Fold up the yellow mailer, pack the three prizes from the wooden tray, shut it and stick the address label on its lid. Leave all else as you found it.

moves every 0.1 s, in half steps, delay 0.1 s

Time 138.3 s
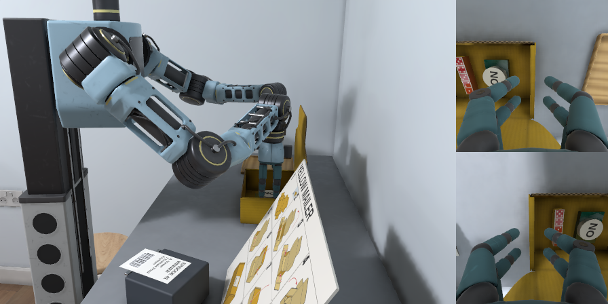C516 R530594499498600500508500600037t519473631i519527631m481527631r481473631e489555437 L535595559497600501509500600037t519527631i519473631m481474631r481527631e472542600

R499520497 L498520499
R499542497t500505500m500495500r500505500 L498542499i500505500m500505500r500496500
R498560496t500505500i500496500m500495500r500505500 L498558499t500495500i500505500m500505500r500496500
R497564498t500505500i500496500m500495500r500505500 L498562499i500505500m500505500r500496500
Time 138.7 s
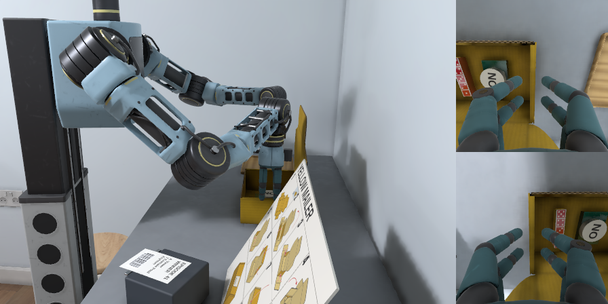C516 R530598499498600500508500600027t519479631i519522631m481522631r481478631e489555437 L535598559497600501509500600028t519522631i519478631m481478631r481523631e471543599

R497548498t500505500i500496500m500495500r500505500 L498546499t500496500i500505500m500505500r500496500
Rt500505500i500496500m500495500r500505500 Lt500496500i500505500m500505500r500496500
Rt500505500i500496500m500495500r500505500 Lt500496500i500505500m500505500r500496500
Rt500505500i500496500m500495500r500505500 Lt500496500i500505500m500505500r500496500
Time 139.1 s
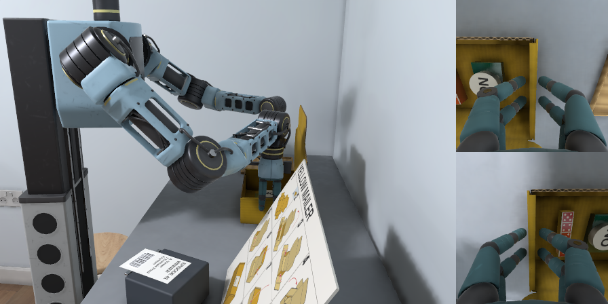C516 R530605499498600500508500600015t519486631i519517631m481516631r481485631e487557437 L535606559497600501509500600015t519516631i519484631m481485631r481518631e471545598

Rt500505500i500496500m500495500r500505500 Lt500495500i500505500m500505500r500496500
R503500499t500505500i500496500m500495500r500505500 Lt500496500i500505500m500505500r500496500
R529500502500490500500t500499500i500496500m500495500r500505500 L508500503500490500500i500505500m500505500r500496500
R558500506500480500500t500499500i500496501m500500499r500500499 L516500505500480500500t500501500i500505500m500501500r500496500
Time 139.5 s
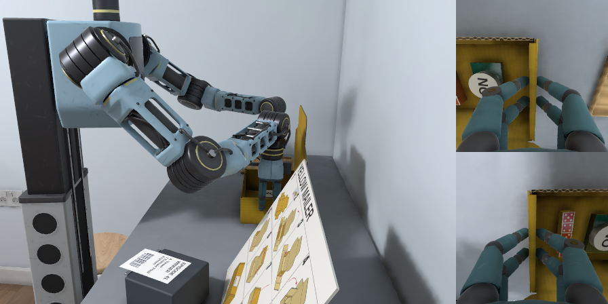C516 R530605499498600500508500600008t519489632i519513631m481512632r481489631e487557437 L535606559497600501508500600008t519513631i519489631m481489631r481514631e471545598

R585500509500472500500t500502499i500499500m500498499r500502499 L523500508500470500500t500499499i500501499m500502499r500499500
R591500510500470500500t500510497i500492497m500490496r500512495 L525500509501468498500t500492497i500509496m500511495r500491496
R568498508501476498500t500515493i500484491m500481491r500521490 L519500507501476498500t500486494i500518491m500520490r500483492
R538496503t500517491i500478487m500475487r500525486 Lt500483492i500523487m500524487r500477488
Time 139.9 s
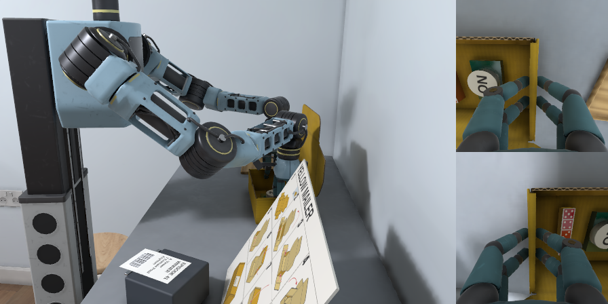C516 R542606501497600500494500600005t519490631i519512631m481511631r481490631e492552443 L538606560497600500494499600005t519512631i519491631m481491631r481512631e472545596

Rt500516492i500478488r500523487 Li500522488
hold
Lr500479489
R498498499
B499500500
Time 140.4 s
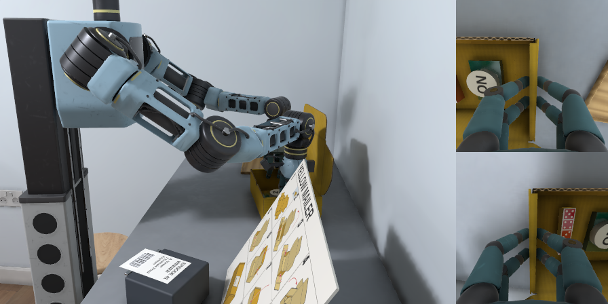C516 R546606501498600500489500599004t519491630i519511630m481511631r481491631e494549445 L539606561498600500490499600004t519511630i519491630m481491631r481511630e473545596

B494498498
B484496493
B471493488
L490496494 B460490484
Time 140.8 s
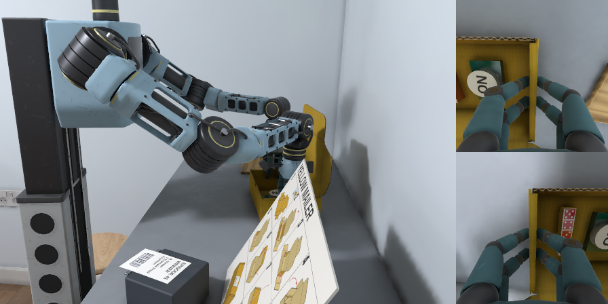C516 R542606499497600500490500600004t519491630i519511630m481511631r481491631e487549441 L537606558497600500491500600004t519511630i519491630m481491631r481511630e468545593

B451488481
B444487478
B439486475
B437485474
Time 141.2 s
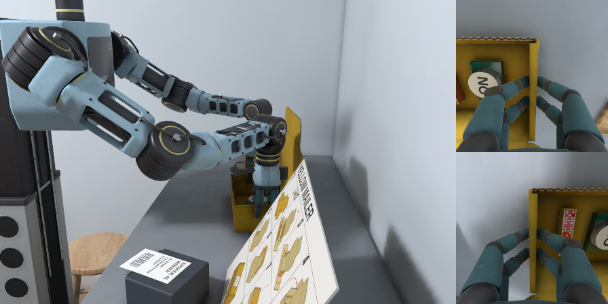C516 R523606486498600500496500600004t519491630i519511630m481511631r481491631e468549433 L520606546498600501496499600004t519511630i519491630m481491631r481511630e456545585

B437485475
B439486476
B444487477
B452489480
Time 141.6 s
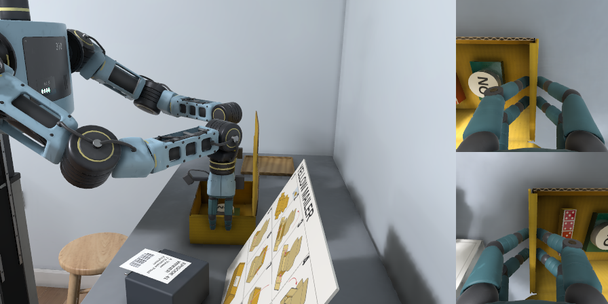C516 R495605469498600500503500600004t519491630i519511630m481511631r481491631e436549421 L497606529498600501504499600004t519511630i519491630m481491631r481511630e436545573

B461491484
B471493489
B483495493
hold
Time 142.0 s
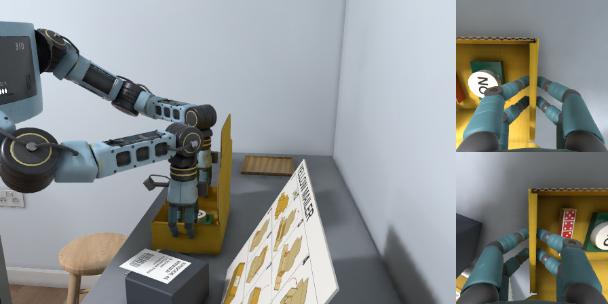C516 R475605460498600501508500600004t519491630i519511630m481511631r481491631e413549415 L480606520498600501509499600004t519511630i519491630m481491631r481511630e422545566

hold
hold
hold
hold
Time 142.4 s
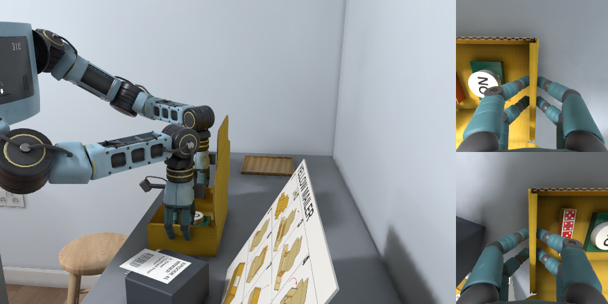C516 R476606459498600501509500600004t519491630i519511630m481511631r481491631e413549415 L481606519497600501510499600004t519511630i519491630m481491631r481511630e422545566

hold
hold
Rt500514493i500477487r500522488
hold
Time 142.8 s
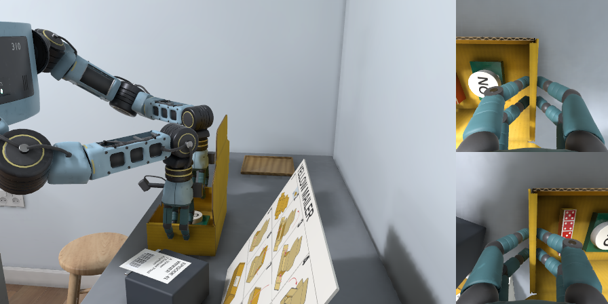C516 R475606459498600500509500600004t519491630i519511630m481511631r481491631e413549414 L480606519498600501510499600004t519511630i519491630m481491631r481511630e421545566

hold
hold
Rt500510496i500485493m500484493r500515493 Lt500490496i500514493m500515493r500485493
Rt500502500i500496499m500496499r500504499 Lt500498500i500503499m500504499r500496499
Rt500498500i500502500m500502500r500498500 Lt500502500i500498500m500498500r500502500
